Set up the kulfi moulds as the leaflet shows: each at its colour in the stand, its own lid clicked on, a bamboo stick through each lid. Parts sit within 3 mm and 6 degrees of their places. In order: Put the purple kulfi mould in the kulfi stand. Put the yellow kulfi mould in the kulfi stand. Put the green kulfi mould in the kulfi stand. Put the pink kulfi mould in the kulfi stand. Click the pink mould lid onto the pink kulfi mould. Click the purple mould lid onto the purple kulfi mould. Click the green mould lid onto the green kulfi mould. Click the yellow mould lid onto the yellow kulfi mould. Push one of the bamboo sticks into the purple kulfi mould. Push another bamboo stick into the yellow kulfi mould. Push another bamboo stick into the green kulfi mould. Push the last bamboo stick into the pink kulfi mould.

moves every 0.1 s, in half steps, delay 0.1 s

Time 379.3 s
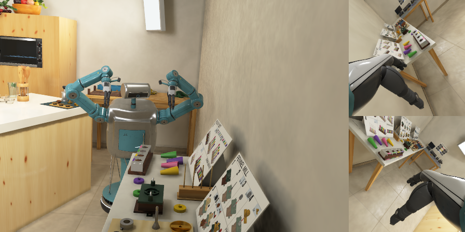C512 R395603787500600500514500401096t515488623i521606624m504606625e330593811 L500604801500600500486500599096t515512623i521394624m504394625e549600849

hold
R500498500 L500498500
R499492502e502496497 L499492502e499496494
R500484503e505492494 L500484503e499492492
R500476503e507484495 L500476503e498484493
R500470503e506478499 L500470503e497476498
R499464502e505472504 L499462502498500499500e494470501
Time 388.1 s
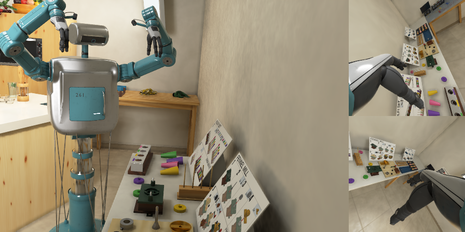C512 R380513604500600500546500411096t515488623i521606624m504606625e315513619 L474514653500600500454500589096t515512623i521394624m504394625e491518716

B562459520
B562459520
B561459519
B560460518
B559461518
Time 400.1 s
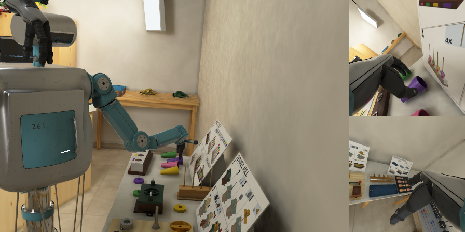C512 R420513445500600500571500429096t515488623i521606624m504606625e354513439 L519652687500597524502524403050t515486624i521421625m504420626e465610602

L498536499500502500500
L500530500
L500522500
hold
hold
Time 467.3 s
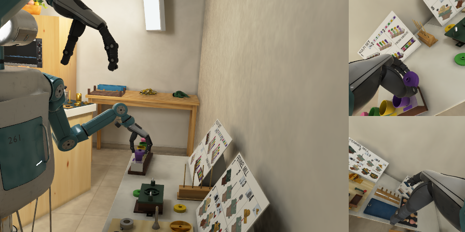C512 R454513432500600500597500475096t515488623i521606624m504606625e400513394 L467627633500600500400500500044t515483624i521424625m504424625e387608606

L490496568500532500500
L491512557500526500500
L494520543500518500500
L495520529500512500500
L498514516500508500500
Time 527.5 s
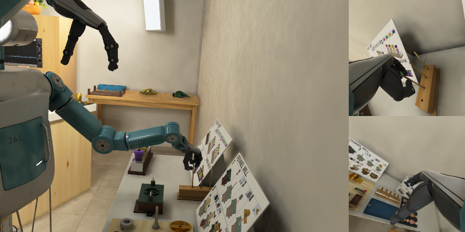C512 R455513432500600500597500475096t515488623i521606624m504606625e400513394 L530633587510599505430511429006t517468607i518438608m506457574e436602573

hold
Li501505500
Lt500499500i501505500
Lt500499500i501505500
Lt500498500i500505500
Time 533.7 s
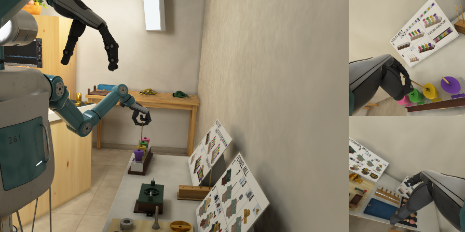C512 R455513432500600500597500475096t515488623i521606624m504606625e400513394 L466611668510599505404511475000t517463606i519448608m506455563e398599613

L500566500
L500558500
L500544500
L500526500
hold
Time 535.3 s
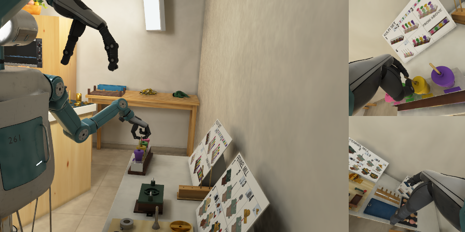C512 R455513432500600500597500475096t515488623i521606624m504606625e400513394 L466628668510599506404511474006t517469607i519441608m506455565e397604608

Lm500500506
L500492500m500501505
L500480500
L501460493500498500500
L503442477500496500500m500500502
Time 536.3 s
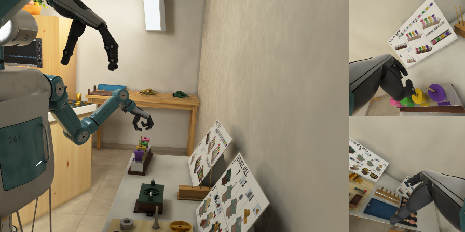C512 R454513432500600500597500475096t515488623i521606624m504606625e400513394 L471611652509599506407511464007t518469606i518438608m506456574e400607604

L568492416498484499500
L571498419497486500500
L573500420498486499500
L573500420498486499500
L574500418498486499500
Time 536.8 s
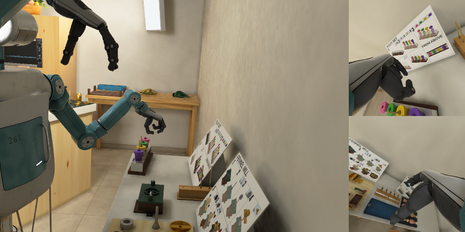C512 R455513432500600500597500475096t515488623i521606624m504606625e400513394 L487610632508599507413510452007t518469606i518438608m506456574e409608598

L574502421498486499500
L574504421498486499500
L576506422500488500500
L578508426500488500500
L581514432498488499500
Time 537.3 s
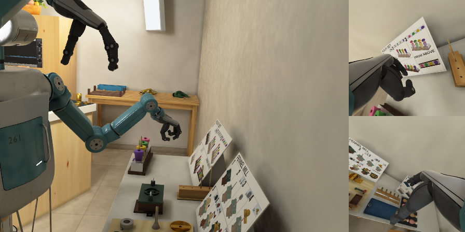C512 R454513432500600500597500475096t515488623i521606624m504606625e400513394 L506610611507600507420510441007t518469606i518438608m506456574e424606587

L585520434500488497500
L586526438500490497500
L586530442498490499500
L579530450498492499500
L566528461501494498500
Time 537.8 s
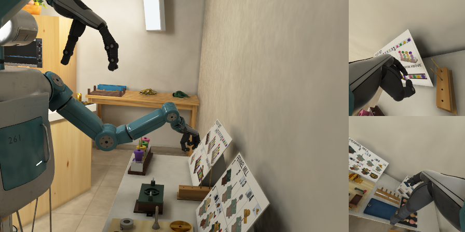C512 R454513432500600500597500475096t515488623i521606624m504606625e400513394 L529616594507600507427509433007t518469606i518438608m506456574e439598573

L549522473501494498500
L533516480
L520510488498498499500
hold
hold
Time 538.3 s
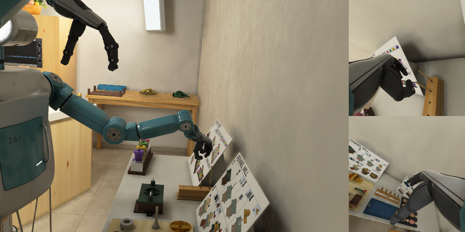C512 R455513432500600500597500475096t515488623i521606624m504606625e400513394 L541620587506600507430510429007t518469606i518438608m506456574e448589566

hold
hold
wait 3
L500508503
L499516504498500499500
L499522504
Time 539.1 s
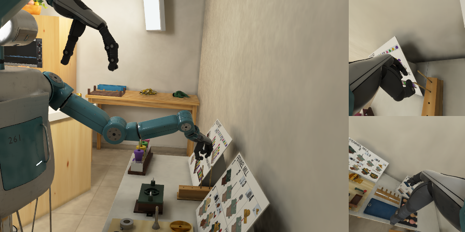C512 R454513432500600500597500475096t515488623i521606624m504606625e400513394 L541622587507600507430510429007t518469606i518438608m506456574e447589566

L499526504497500500500
L499530502497500500500
L500530500
L500528500
L500526500
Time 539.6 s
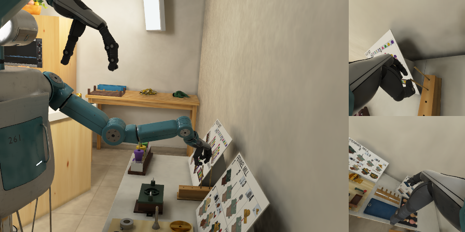C512 R455513432500600500597500475096t515488623i521606624m504606625e400513394 L541628587507600505430509429007t518469606i518438608m506456574e447590567

L500522500
L500516500
L500508500
hold
hold
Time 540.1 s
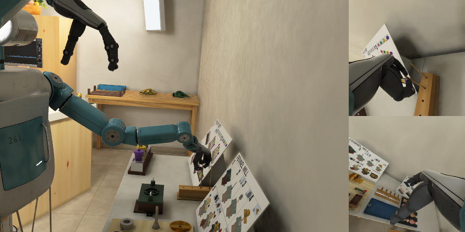C512 R454513432500600500597500475096t515488623i521606624m504606625e400513394 L541633588507600505430509429007t518469606i518438608m506456574e446591567

Lt500497500i500503500
Lt500495500i501505500
Li501505500
Li501505500
Lt500498500i500505500
Li500505500
Lt500498500i500505500
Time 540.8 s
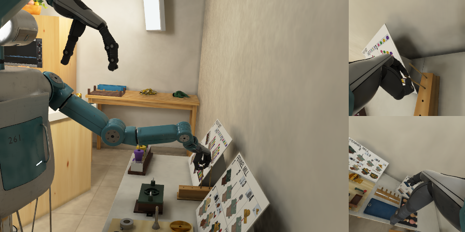C512 R455513432500600500597500475096t515488623i521606624m504606625e400513394 L541633588507600505430509429000t518464607i519445608m506456574e446591567

Lt500497500
Lt500500499i500502499
Lt501498498i501503497m500500497
L500502500
Lt500495498i501505498m500500497
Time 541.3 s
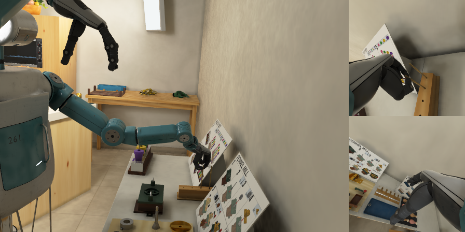C512 R454513432500600500597500475096t515488623i521606624m504606625e400513394 L541633588507600505430509429000t518464607i519448608m506456573e446591567

Lm500500497
Lm500500497
Li501504497m500500497
Lm500500497
L500494500m500500497
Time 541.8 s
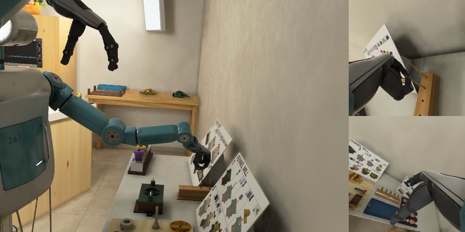C512 R454513432500600500597500475096t515488623i521606624m504606625e400513394 L541633587507600505430509429000t517463606i520448608m507456568e446591567

L500482500t501495497m500500497
L500464500m500500497
L500448503i500505497
L495438509500502500500m500499498
L486434522500506500500
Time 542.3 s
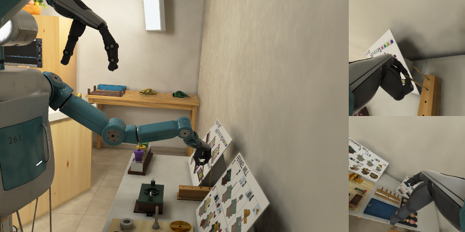C512 R455513432500600500597500475096t515488623i521606624m504606625e400513394 L541626588507600505430509429000t518463606i519448608m507456564e447590567

L471438541500510500500
L455444561500516500500
L445452574500518500500
L441458578500518500500
L440464580502518501500t501495497
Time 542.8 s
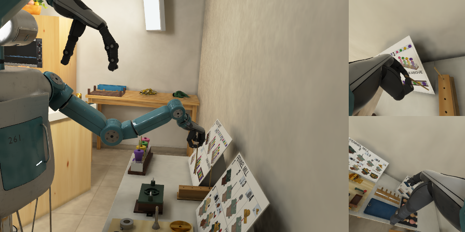C512 R455513432500600500597500475096t515488623i521606624m504606625e400513394 L532611600508600505423509437000t518463606i519448608m507455563e442594576

L439470582502518501500
L438476583499516502500
L438480586499514502500
L438484586502512501500
L438486583502512501500
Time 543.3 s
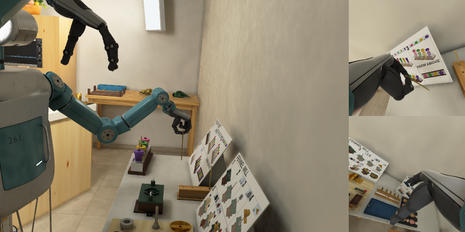C512 R454513432500600500597500475096t515488623i521606624m504606625e400513394 L514603624509600504413510451000t518463606i519448608m507455563e430597595

L438486583500512500500
L438486586500512500500
L438486586502512501500
L436486585502512501500
L436486585502512501500
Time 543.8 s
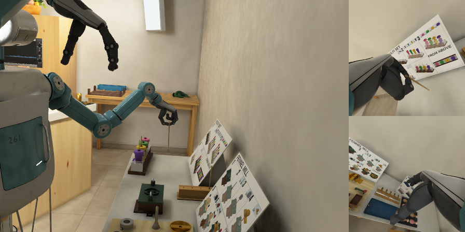C512 R454513432500600500597500475096t515488623i521606624m504606625e400513394 L498599646509599504408510461000t518463606i519448608m507455563e420594607

L436488585500512503500
L436490585499510502500
L436494585500510500500
L436498585502508501500
L438500586502506501500
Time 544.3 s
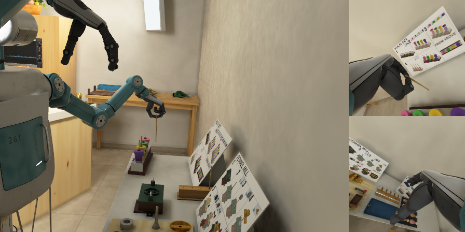C512 R455513432500600500597500475096t515488623i521606624m504606625e400513394 L483597666510600502405510470000t518463606i519448608m507455563e414588615

L442502577
L452502564502502501500
L466502547502502501500
L477502533
L486502517
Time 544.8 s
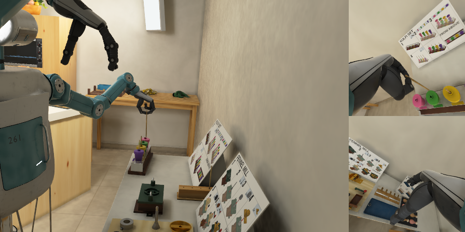C512 R454513432500600500597500475096t515488623i521606624m504606625e400513394 L469597685510600502404510474000t518463606i519448608m507455563e409577624

L494502508
hold
L500500500
hold
hold
hold
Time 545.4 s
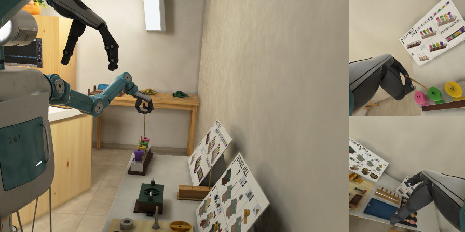C512 R454513432500600500597500475096t515488623i521606624m504606625e400513394 L467597687509600503404510474000t518463606i519448608m507455563e409577624

hold
L499510502497500500500
L498522503
L498526503497502500500
L497526500
L498522499499500502500
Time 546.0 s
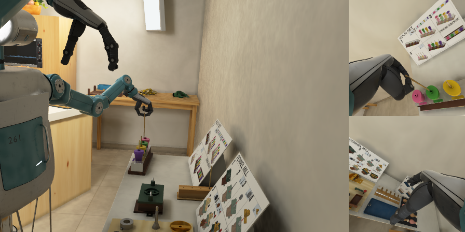C512 R455513432500600500597500475096t515488623i521606624m504606625e400513394 L467602687509600501404509475000t518463606i519448608m507455563e409578624

L500522500
L500530500
L500542500
L499556502
L500564503
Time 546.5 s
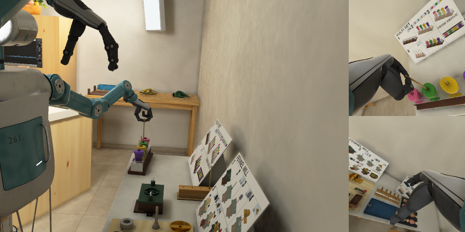C512 R455513432500600500597500475096t515488623i521606624m504606625e400513394 L467610687508600500404508474000t518463606i519448608m507455563e408580623

L502566501
L502564501
L500556500
L500542500
L500524500500500500500
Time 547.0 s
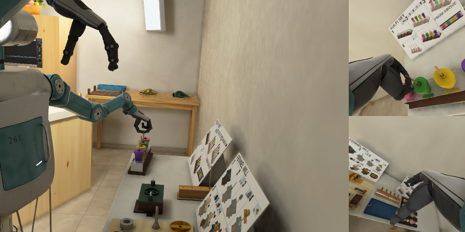C512 R455513432500600500597500475096t515488623i521606624m504606625e400513394 L467627688508600500404508474000t518463606i519448608m507455563e408584621

hold
hold
hold
Lt500497499i501503499
Lt500501500i500501500
Li500499500
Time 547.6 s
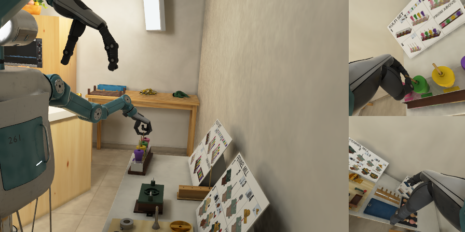C512 R455513432500600500597500475096t515488623i521606624m504606625e400513394 L467628688508600500404508474000t518463606i519448608m507455563e408584621

Lt500502500i499498500
Lt500502500i499497500
Lt500503501i499497500
Lt500506500i499491499m500501504
Lt500504500
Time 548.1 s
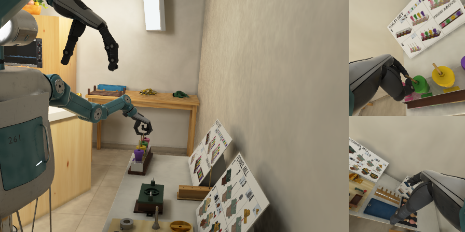C512 R455513432500600500597500475096t515488623i521606624m504606625e400513394 L467628688508600500404508474001t518466607i519445608m507455563e408584621

Lt499501500i499494500m500500506
Lt500499500m500500506
L500492500m500500506
L500478500m500500505
L503460490m500500502
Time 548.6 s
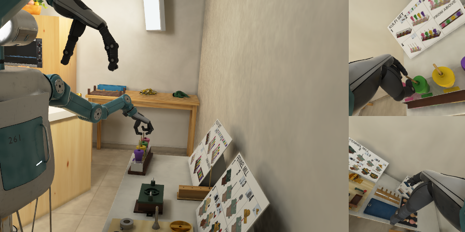C512 R455513432500600500597500475096t515488623i521606624m504606625e400513394 L467626688508600500404508475007t518468606i518437608m507456573e408584621

L506442469m500500502
L513438441
L521444418
L532458403
L545472400498500499500
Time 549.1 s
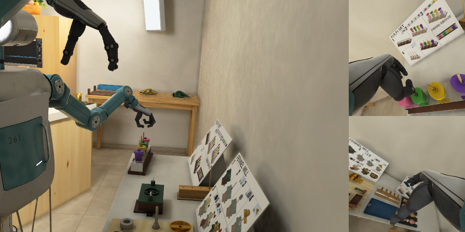C512 R454513432500600500597500475096t515488623i521606624m504606625e400513394 L471612672508600501404508474006t518468606i518437608m507456574e408594613

L558482403e526536454
L567492405498500499500
L571496409
L573500410
L573500413501500498500
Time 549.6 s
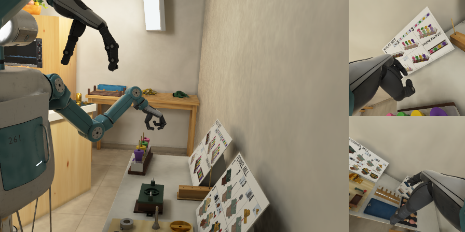C512 R455513432500600500597500475096t515488623i521606624m504606625e400513394 L488610647508600501404508474006t518468606i518437608m507456574e415601603

L573500413
L575500411
L575502411
L573502413
L575502414e545494452
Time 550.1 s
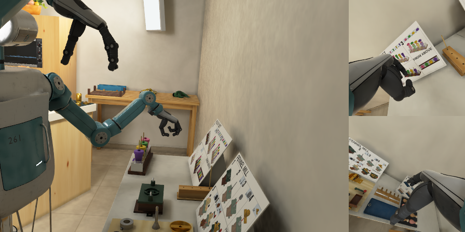C512 R455513432500600500597500475096t515488623i521606624m504606625e400513394 L506610626509600502404509474006t518468606i518437608m507456574e423602595

L576506415
L580510418
L580516423501500498500
L584520428
L587526431
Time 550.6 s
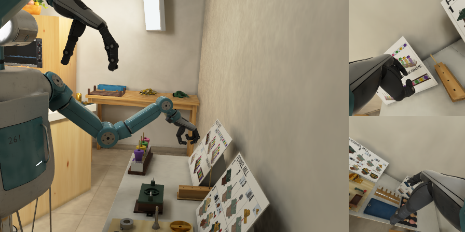C512 R454513432500600500597500475096t515488623i521606624m504606625e400513394 L529613602509600502404509474006t518468606i518437608m507456574e438597580

L589530435
L581530442
L568524452
L551518467
L534514479
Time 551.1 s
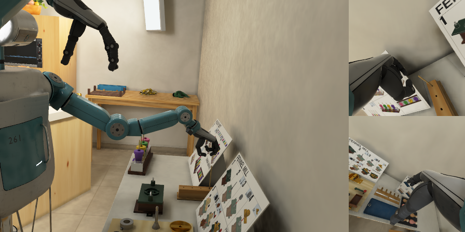C512 R455513432500600500597500475096t515488623i521606624m504606625e400513394 L548619588509600502404509474007t518468606i518437608m507456574e450584572

L520510488
hold
L503500500501500498500
hold
hold
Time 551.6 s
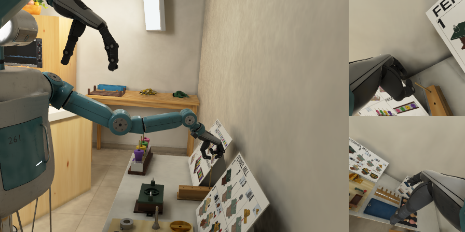C512 R454513432500600500597500475096t515488623i521606624m504606625e400513394 L551620587510599503404510474007t518468606i518437608m507456574e451581570

hold
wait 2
L497510500498500499500
L497518500
L497524500500502497500
L497526500498502496500
